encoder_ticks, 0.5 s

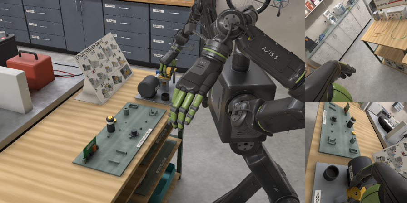R joints -8 131 -70 94 36 55 47, 231 -582 121, 2 1 -100, 85 52 2, 19, tips 16 30 124, 24 63 125, 6 65 125, -10 41 58, -22 41 53. L joints 28 130 19 104 111 -102 54, 269 415 508, 0 1 -100, -77 -64 -1, 96, tips 15 12 123, 21 -106 124, 4 -106 125, -13 -107 122, -28 -104 102. Torso joints 449. Base. Camera 385 1085 939, -3 -86 -51, -100 5 -1
1961,3533,1257,3119,2453,2670,2581,19,16,30,124,24,63,125,6,65,125,-10,41,58,-22,41,53,2369,3523,2266,3231,3308,889,2657,96,15,12,123,21,-106,124,4,-106,125,-13,-107,122,-28,-104,102,449,0,0,2048

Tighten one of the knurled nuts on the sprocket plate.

2092,3600,1207,3333,2783,2309,2637,4,18,61,111,22,50,120,5,48,117,-10,42,56,-21,41,51,2368,3524,2267,3231,3308,889,2657,96,15,12,123,21,-106,124,4,-106,125,-13,-107,122,-28,-104,102,448,0,0,2048
